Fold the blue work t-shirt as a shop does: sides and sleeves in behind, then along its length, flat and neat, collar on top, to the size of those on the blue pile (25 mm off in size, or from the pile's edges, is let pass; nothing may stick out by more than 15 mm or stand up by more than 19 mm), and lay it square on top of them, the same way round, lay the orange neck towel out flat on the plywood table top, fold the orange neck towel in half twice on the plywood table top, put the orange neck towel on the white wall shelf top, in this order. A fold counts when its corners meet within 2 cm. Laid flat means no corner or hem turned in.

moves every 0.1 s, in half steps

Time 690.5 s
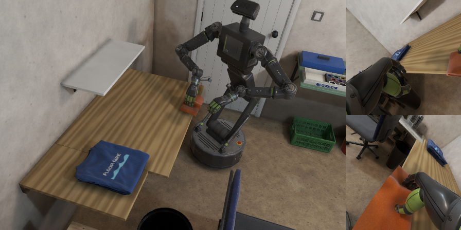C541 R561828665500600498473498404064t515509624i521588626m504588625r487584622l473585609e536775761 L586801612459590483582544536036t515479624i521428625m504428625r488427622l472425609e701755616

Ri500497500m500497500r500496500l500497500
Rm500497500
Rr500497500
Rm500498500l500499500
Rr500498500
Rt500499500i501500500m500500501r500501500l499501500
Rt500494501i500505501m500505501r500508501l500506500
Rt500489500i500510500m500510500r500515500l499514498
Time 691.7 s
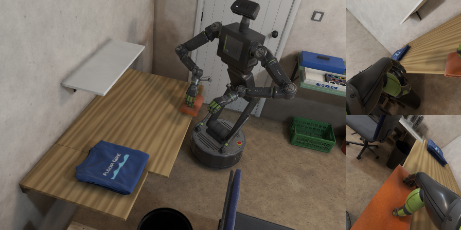C541 R561828666500600498473498404087t515496624i521598625m504598625r487598622l472596607e537775761 L586801612459590483582544536036t515479624i521428625m504428625r488427622l472425609e701755616

hold
Rt500497500l500502499
Ri501500500m500501501
Rt500499500m500500501
hold
Rt500505501i500496501m500498500r500495500l500498501
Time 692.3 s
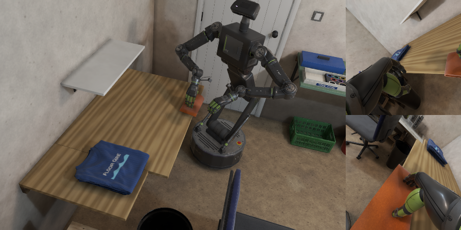C541 R561828666500600498472498404090t515494624i521599625m504599625r487598622l473596606e537775761 L586801612459590483582544536036t515479624i521428625m504428625r488427622l472425609e701755616

Rt500512502i500493501m500496500
Rt500517502i499490501m500495500
Rr500498500
Rt500508500m500497500r500498500l500498501
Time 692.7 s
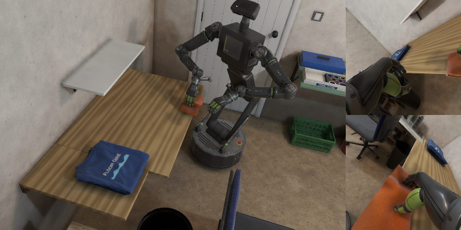C541 R561828666500600498473498404071t515507626i521591626m504595625r488593622l473594607e537775761 L586801612459590483582544536036t515479624i521428625m504428625r488427622l472425609e701755616

Rt500501499i500498500r500497500
Rt500498499r500497500l500497501
Rm500498500r500496500l500497501
R500498502t500498500r500496500l500497501
Rt500498500i501500500m500499500r500499500l500499500
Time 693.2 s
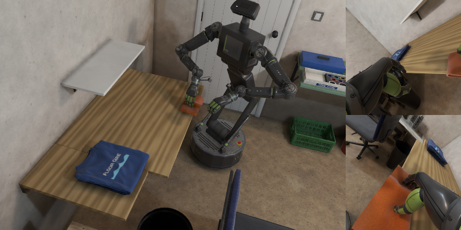C541 R561828665500600498473498404071t515506625i521591626m504593625r488589622l473590609e536775761 L586801612459590483582544536036t515479624i521428625m504428625r488427622l472425609e701755616

R502500504t500494500i500504500m500502500r500505500l500504498
Rt500491499i500508500m500505500r500510500l499509496
Rt500490499m500506500r500510500l500508497
Rt500492499i500506499m500505500l500504499
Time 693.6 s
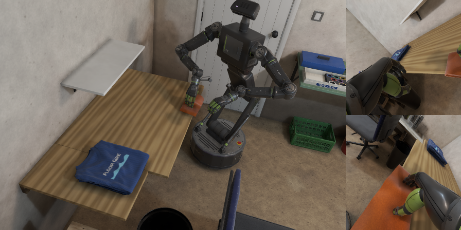C541 R561828666500600498473498404084t515498625i521597626m504598625r488597622l472597606e537775761 L586801612459590483582544536036t515479624i521428625m504428625r488427622l472425609e701755616

Rt500494499i500504499m500503500
Rt500496499m500502500l500501499
R500498502
Rt500498500
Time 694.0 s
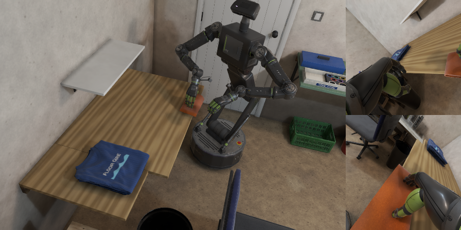C541 R561828666500600498472498404092t515493624i521600625m504600625r488599622l473597606e537775761 L586801612459590483582544536036t515479624i521428625m504428625r488427622l472425609e701755616

hold
R500498502
R500496502
Rt500501500
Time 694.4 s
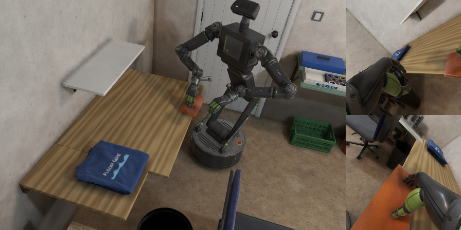C541 R561828666500600498473498404093t515492624i521601625m504600625r487599622l473596606e536775761 L586801612459590483582544536036t515479624i521428625m504428625r488427622l472425609e701755616

Ri501500500
Ri500499500
hold
Rt499501500m500500501
Rt499502500
hold
Rm500499500
Rt500503501i500498501m500501500l499501500
R500488502498502502500t500507500i500494500m500490499r500491500l499496502
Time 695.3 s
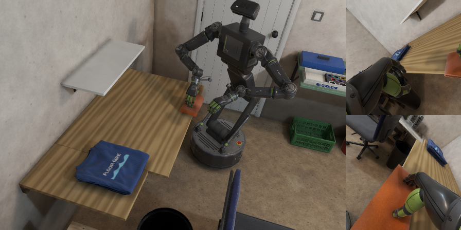C541 R561828666500600498472498404091t515494624i521600625m504600626r487599622l473596607e536775761 L586801612459590483582544536036t515479624i521428625m504428625r488427622l472425609e701755616

R500472502496502502500t500506500
R502458504494504503500r500496500
R503448506489508505500t500505500i500495500m500497500r500497500
R503446508485512506500t501512501i500493501m500497500r500495500l500496501
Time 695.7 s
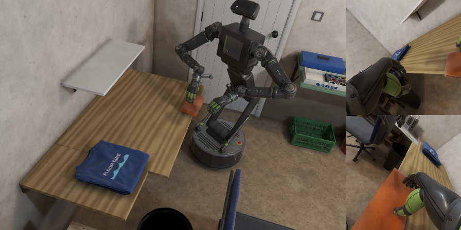C541 R561820666497600493469493405076t515501624i521593625m504590625r488592622l472592608e536774762 L586801612459590483582544536036t515479624i521428625m504428625r488427622l472425609e701755616

R505450513483516508500t501529499i500485501m500492500r500494500l500495501
R506454517481518508500t500509500i500495500m500497500r500500499l500501500
R508458519481516508500t500492499i500503499m500502500
R510466523483516508500m500505500r500503500e507510513
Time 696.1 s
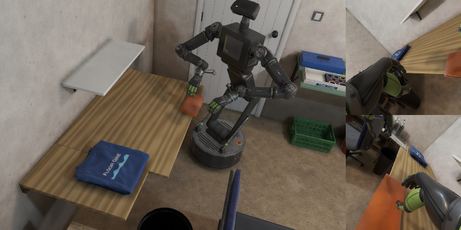C541 R562810668490598481459478412055t515515625i521585626m504586625r488589621l472591609e537777766 L586801612459590483582544536036t515479624i521428625m504428625r488427622l472425609e701755616

R511474525483516508500t500489500i500505500
R510482523485514506500
R508492519489510505500
R507496513494506503500
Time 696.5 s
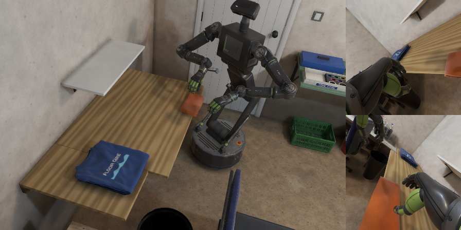C541 R564806672483594472451467419070t515504625i521590626m504589625r488590622l472592608e539780769 L586801612459590483582544536036t515479624i521428625m504428625r488427622l472425609e701755616

hold
hold
hold
B500501499
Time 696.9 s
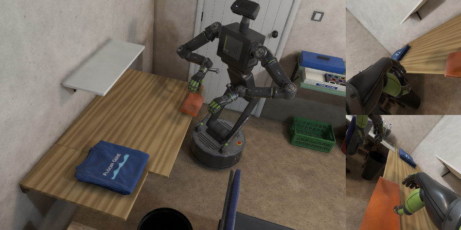C541 R564806673482594471451466420070t515504625i521590626m504589625r488590622l472592608e540780769 L586801612459590483582544536036t515479624i521428625m504428625r488427622l472425609e701755616

R500498504 B500504494
B501511485
B501519475
B502526466
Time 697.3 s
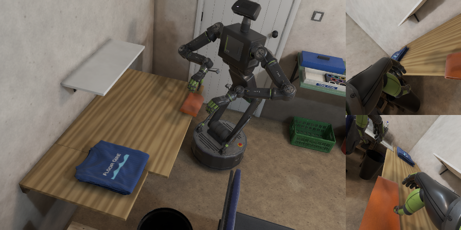C541 R564806673481594472446466423070t515504625i521590626m504589625r488590622l472592608e544780770 L583800611459590485584544531036t515479624i521428625m504428625r488427622l472425609e698755610

B502532457
B503539448
B504544440
B505549434
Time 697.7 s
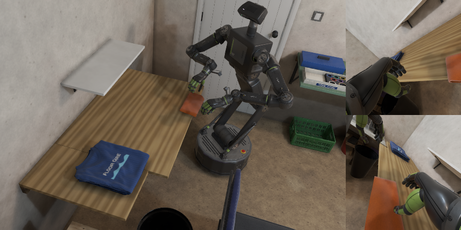C541 R564806672476594476434466433070t515504625i521590626m504589625r488590622l472592608e559780771 L573801607456590492588544517036t515479624i521428625m504428625r488427622l472425609e687755589

B505553428
B506556424
B507558422
B507559420
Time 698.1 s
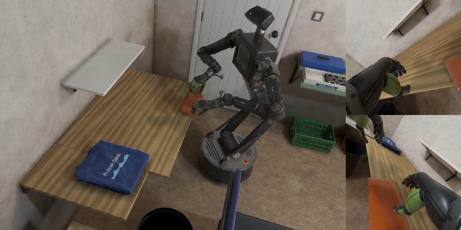C541 R565806670471594482421466449070t515504625i521590626m504589625r488590622l472592608e582780768 L558801605456590502590544496036t515479624i521428625m504428625r488427622l472425609e666755562

B507559420
B507559420
B506557422
B505554426
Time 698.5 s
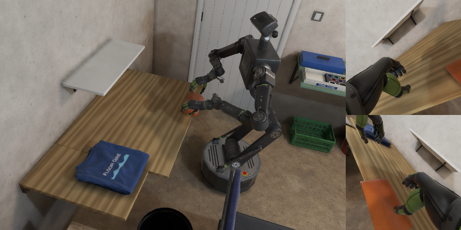C541 R564806668468594489411466470070t515504625i521590626m504589625r488590622l472592608e604780759 L542801606458590513586544475036t515479624i521428625m504428625r488427622l472425609e637755539

B505551431
B505548436
B504542444
B503536451
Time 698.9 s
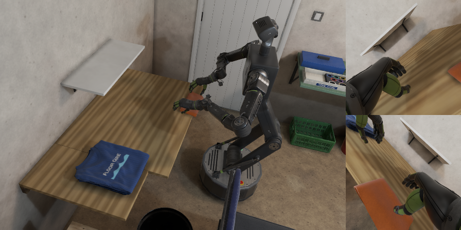C541 R563806666466594495407466487070t515504625i521590626m504589625r488590622l472592608e621780749 L531801610461590520580544460036t515479624i521428625m504428625r488427622l472425609e609755526

B502529460
B502523469
B501516478
B500508488
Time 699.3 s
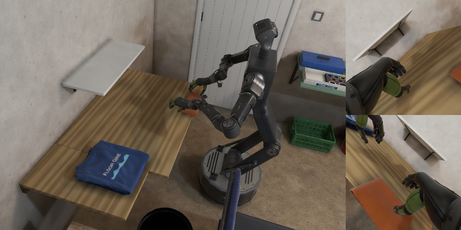C541 R563806666466594498406466495070t515504625i521590626m504589625r488590622l472592608e628780742 L526801613463590524576544453036t515479624i521428625m504428625r488427622l472425609e595756522

hold
hold
hold
hold
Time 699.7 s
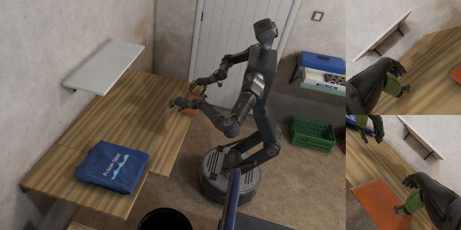C541 R563806667466594498406466495070t515504625i521590626m504589625r488590622l472592608e629780742 L526801614463590523576544453036t515479624i521428625m504428625r488427622l472425609e594755522

hold
hold
hold
hold
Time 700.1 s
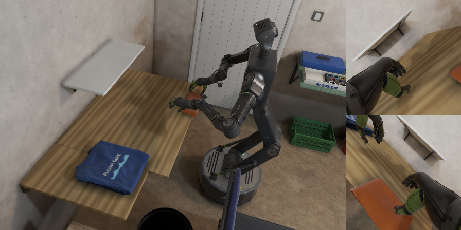C541 R563806666466594498406466495070t515504625i521590626m504589625r488590622l472592608e628780741 L526801613463590524576544453036t515479624i521428625m504428625r488427622l472425609e594755522

R508498505498500502500 L511498505502500502500t500506500i500494500m500494500r500494500l500494500
R511498505497502506500 L521498506506500503500t500517500i500483500m500483500r500485500l501486500
R515500508495504510500 L529498507508500503500r500485500
R519500510493504509500 L533498510508498505500m500489500r500489499
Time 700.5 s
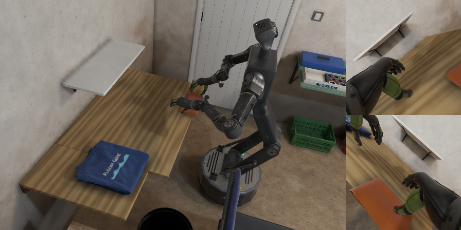C541 R565806667462592496408461498070t515504625i521590626m504589625r488590622l472592608e631781743 L530801614461588527576548455066t515493624i521412626m504413625r488413622l473412609e596756521

R523502513493504511500 L541502515510498505500
R525502515490504515500 L546504517511498505500l499498500
R529504515490504517500 L552506518515498506500
R531504515490506519500 L556506520515498508500l499498499
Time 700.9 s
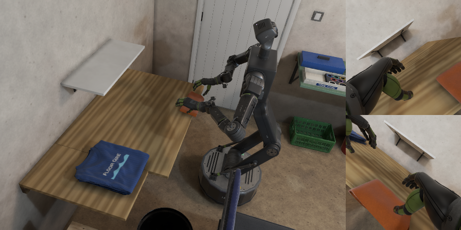C541 R570806670451587491413452504070t515504625i521590626m504589625r488590622l472592608e641783746 L540802618457583535574555461070t515496624i521411625m504411625r488410621l472410609e601760520

R530506517488506519500 L556510520515498508500
R528508517488506519500 L554512524517498508500
R526510517488506519500 L552514524517498508500l501501501e533540510
R527512515488506519500 L548514523515498508500e533538512
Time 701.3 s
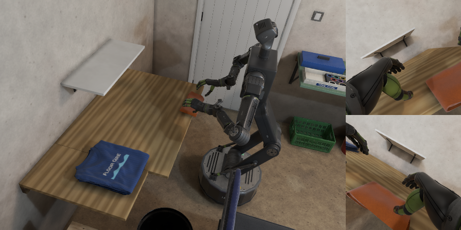C541 R575808674439578487421441513070t515504625i521590626m504589625r488590622l472592608e653784749 L551805623451575544571564470070t515496624i521411625m504411625r488410621l472409609e608768521

R527512515488506519500 L546516525515500508500e537542514
R525512515488506519500 L543518527517500510500l500499500e540546518
R522514517492504519500 L543520529515500510500
R522514517496504520500 L541522529513500511500
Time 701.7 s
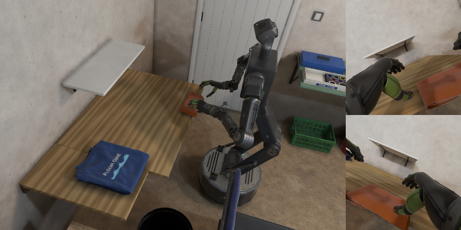C541 R580811677428568484430431520070t515504625i521590626m504589625r488590622l472592608e662784750 L560808629446566552567571478070t515496624i521411625m504411625r488410621l473409609e617777525

R523520515500502520500 L541528533510500515500
R521526514504500521500 L540534537508502517500
R521532514506500521500 L538538536506502517500
R519534514508500521500 L535542534506502517500
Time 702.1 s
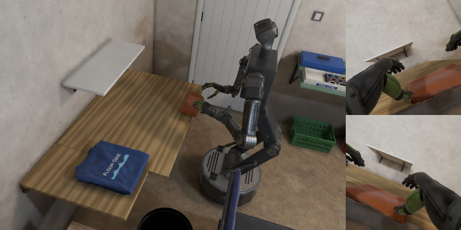C541 R584817680419556486442421518070t515504625i521590626m504589625r488590622l472592608e667785749 L568816636439556556557580482070t515496624i521411625m504411625r488410621l473409609e625787532

R513536511506500521500e499512490 L527542527506504517500
R509538507506500521500e494514485 L518542520506504517500
R504534504504500515500 L509538513504502515500
R502532502503500508500 L503532508505500511500
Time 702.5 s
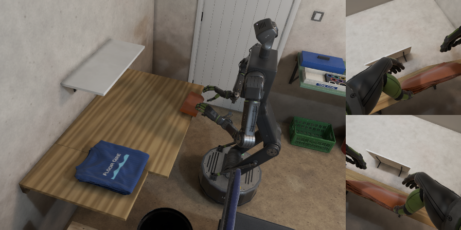C541 R585824682412546488453413515070t515504625i521590626m504589625r488590622l472592608e667788746 L571824640434546560547587485070t515496624i521411625m504411625r488410621l473409609e626793539

R500530502503500506500 L500528504503500506500
R500524502501500506500 L500524502502500504500
R500520502502500504500 L500520502500500504500
R498516500502500502500 L498514502
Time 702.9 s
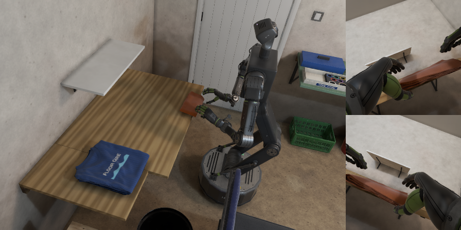C541 R585830682410542489456411514070t515504625i521590626m504589625r488590622l472592608e666790743 L571829641432542560543589486070t515496624i521411625m504411625r488410621l473409609e626796543

L498506500500500502500
hold
L500500500
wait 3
R498500500
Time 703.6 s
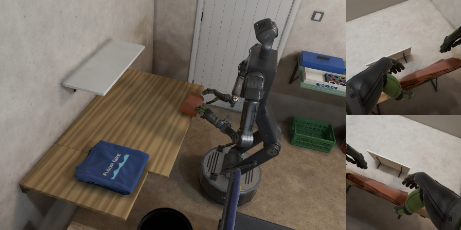C541 R585830682410542489457411513070t515504625i521590626m504589625r488590622l472592608e666791742 L571830641432542560543589486070t515496624i521411625m504411625r488410621l473409609e625796543

L498500500
hold
hold
hold
R496504502 L498502500
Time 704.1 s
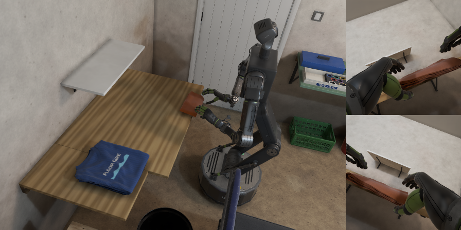C541 R585830682410542489457411513070t515504625i521590626m504589625r488590622l472592608e665791742 L570830641432542560543589486070t515496624i521411625m504411625r488410621l473409609e625796543

R494508503 L494504499
R489512505 L488504501
R485514504 L486504502
R481510504 L483504504500502498500
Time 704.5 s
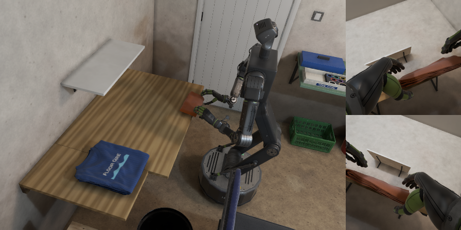C541 R582833683410542489457411514070t515504625i521590626m504589625r488590622l472592608e664792741 L568831641432542560543589486070t515496624i521411625m504411625r488410621l473409609e624797544

R479504506 L483502504
R479500506 L483500504500500500500
R479500506 L483500506
R477500508498500502500 L483498506
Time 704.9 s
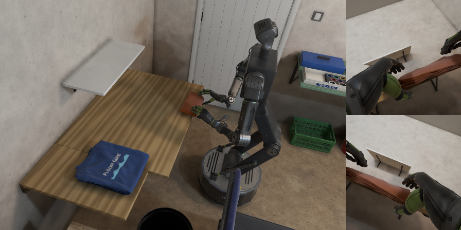C541 R577834684410542489457411514070t515504625i521590626m504589625r488590622l472592608e662792741 L564832643433542561543589486070t515496624i521411625m504411625r488410621l473409609e622797546

R477498508 L483498504
R481498506500500500500 L486500502
R487498505 L490500501
R494498501 L496498502
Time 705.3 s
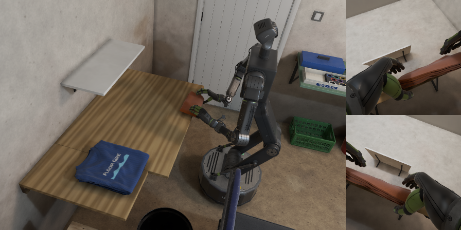C541 R574834686410542489457411514070t515504625i521590626m504589625r488590622l472592608e660792741 L561832643433542561543589486070t515496624i521411625m504411625r488410621l473409609e621798547

hold
hold
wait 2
Rt500506500i500495500m500494500r500494500l500494501 Lt500493500i500506500m500506500r500507500l500505501
R502496500t500512500i500489500m500488500r500488500l500486501 L502496498t500487500i500512500m500512500r500513500l500512501
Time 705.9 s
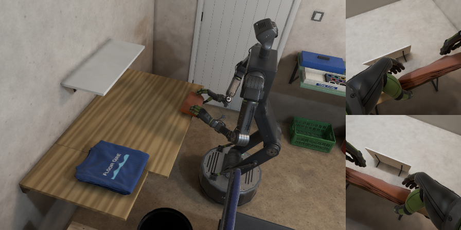C541 R574833686410542489457411514064t515507625i521587626m504586625r488587622l472588609e660792741 L562832644433542561543589486063t515492624i521414625m504414625r488413621l473413610e621798547

R504494500502498498500i500489500m500488500r500488500l500487500 Li500512500m500512500r500512500
R504492498t500511500i500489500m500488500r500488500l500489500 L502494498t500489500i500512500m500512500r500512500
R502490498500500500500t500509500i500488500m500489500r500489500l500496500 L502494500t500490500i500510500m500511500r500510500l499506499
R502490498t500509500i500495500m500495500r500495500l500495500 L502494500t500492500i500505500m500505500r500505500l500508499
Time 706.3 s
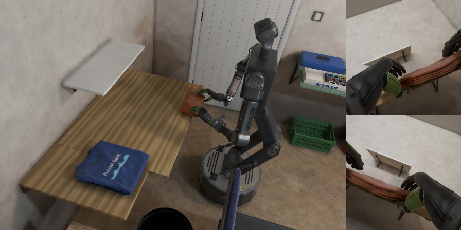C541 R574832685410542489456411513036t515520625i521572626m504571625r488571622l472575609e660791742 L562831643433542560543589486034t515478624i521429626m504429626r488429621l472424610e621797546

R506490499t500503500i500494500m500496500r500496500l500496500 L502494498t500497500i500504500m500504500r500504500l500503499
R508490497t500504500 L502492498t500501500i500501500m500501500r500504500l500505500
R508492497t501514496i500490498m500495499r500493500l500493500 L504492498t500494499i500505499m500504499r500507500l500507500
R508492497t502529490i500483495m500491497r500493500l500493500 L504494498t500498500i500501500m500501500r500501500l500502500
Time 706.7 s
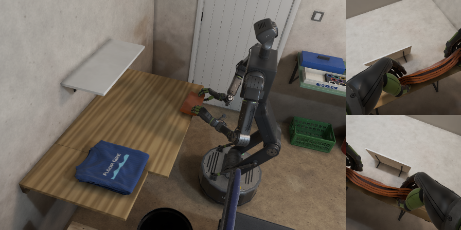C541 R576830685410542489456411513020t516531623i521564625m504567625r488567622l472568609e661791743 L562829643433542561543589486027t515475624i521433625m504432625r488434621l472432609e621797545

R508492499t502527490i500485495m500491497r500493500l500493500 L504496498t500493498i500504499m500502499r500504500l500504500
R506492499t500510497i500493498m500495499r500495500 L504496498t500501500i500499500m500499500r500497500l500497500
R504494498t500503500i500496500m500498501l500497500 L504496498
R504496498t499500501i500498500m500499501r500497499l500497500 L504496498
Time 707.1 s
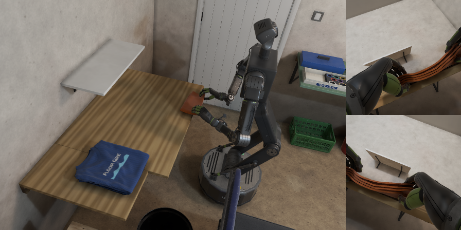C541 R577829685410542489456411513011t517536622i521561625m504563624r487561622l472563609e662790743 L563829643433542561543589486026t515474624i521433625m504432625r488432621l472430609e622797545

R502496498t499499501r500496499l500497500 L504496500
Rt499499501i500498500m500498500l501497500 L502496500l500499500
Rt499498501m500499500r500497500
hold
Rm500499500r500498500l500499500
Rt499500500r500498500l500499500
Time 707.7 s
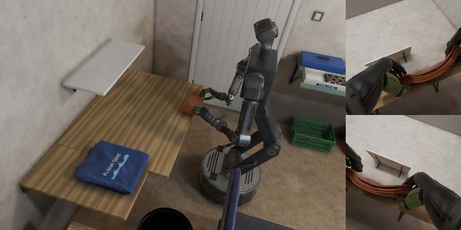C541 R577829684410542489456411513015t516532624i521561625m504562625r487557622l473559609e662790743 L563828643433542561543589486027t515475624i521432625m504432625r488432621l472429609e622796544

Rt500503499i500497500m500498500 Lt500495500i500504500m500505500r500506500l500506500
Rt501517494i499490497m500494498l500499500 L502500500t500496500i500503500m500501500r500505500l500505500
R502500500t503532486i499482493m500490496 L502504500t501483496i500508498m500504499l500505500
R502502498t505540478i499478490m501488495r500498500l500499500 L504506498t500497500i500504500m500504500r500505500l500505500
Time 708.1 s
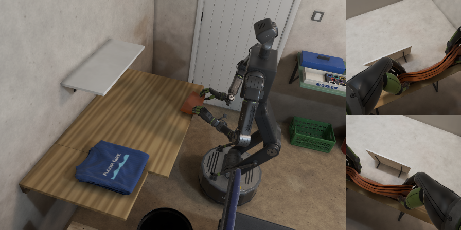C541 R577829685410542489456411513008t516536623i521558624m504559624r487557622l473558609e662790743 L564829643433542561543589486014t516466623i521437624m504435625r488436621l472435609e622797545

R502502498l500499500 L504504498t500499501l500505500
R502502498i500478490m501489495r500497499l500498500 L504504498t499501502m500504501r500505500l500505500
R502502500t506535481i504479492m500490496 L502504498t499497500i500504500m500505500
R502500500t506533483i503480492r501496499l500498500 L502504498t500495500i500504500
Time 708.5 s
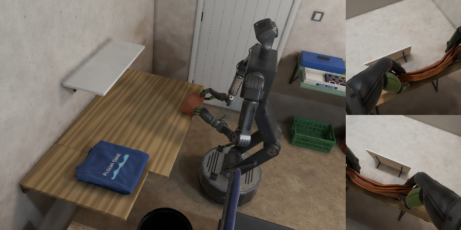C541 R578830684410542489457411513006t514537623i517558625m504558624r487556622l473556609e662791743 L564830642433542561543589486013t515467625i521439625m504440626r488441622l472440609e622797545

Rt504531486i502481493l500498500 L502504500t500492498i500503499r500503500l500502500
Rt505527488i504483494m501491497r501496499 L502502500t502475491i499511496m501507497r500504500l500503500
Rt504524491i504485495m501492498r500496499 Lt504463482i499518492m501511495r500504500l500503500
Rt502520493i500486496m500493498r500495499l500498500 Lt503470486i499516494m501510496
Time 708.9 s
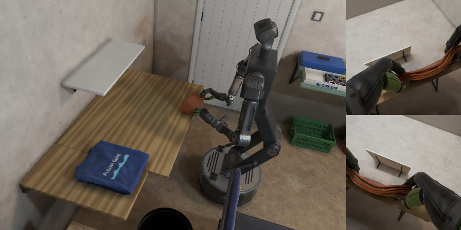C541 R578830684410542489457411513007t516535624i521558626m504558626r487555623l473554609e663790743 L565831643432542561543589486007t516462624i521440625m504440626r487443622l472443609e622797545

Rt501516495i500489497m500494498 Lt503474488i499514495m500509496
Rt500513496i500491497r500495499 Lt502477490i499513495m500508496
Rt500511497i500493497m500495498l500499500 Lt502480492i499512496m500508497r500503499l501501500
Rt499509498i500494498m500496499 Lt502482493i500511496m500507497
Rt499508498i500495499m500497499 Lt501484494i500510497
Rt499507499r501497499 Lt501486495i500509498m500506498
Rt499506499i499496499 Lt501487496i499508498
Rr501497499 Lt501487496
Rl500499500 Lt501488496i500507498r501503499l500501500
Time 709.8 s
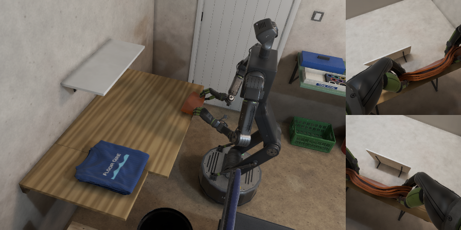C541 R578830684410542489456411513010t516532625i521557626m504557626r487552623l472552609e663790743 L565831643433542561543589486009t515464625i521440626m504440626r487444622l473445609e622797545

Ri500496499 Lt501490497i500506498m501505498
Rt500510497i500494498m500496498 Lt500493498i500504499m500504499
Rt501523492i500487495m501493497 Lt500494498
Rt504538483i499479491m501488495
Rt506546474i498474487m501485493 Lt500495499i500503499m501503499r500503499
Ri498474487r502491496
Rt506545474i499473487l500499500
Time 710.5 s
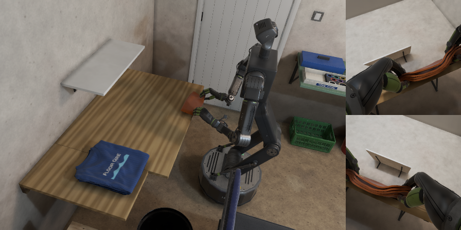C541 R578830684410542489457411513006t516536625i521557626m504556626r487552623l472551609e663790743 L565831642433542561543589486010t516466625i521440626m504441626r487446622l473446609e622797545

Lt500495499
Rt505545473m501485492
Ri497472486l500499500
hold
hold
Lt499496499
hold
hold
hold
Li500502500
hold
hold
Li500503499
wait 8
Lt500494499
Lt501482494i499509497m500506497
Lt503467486i499517494m500510496
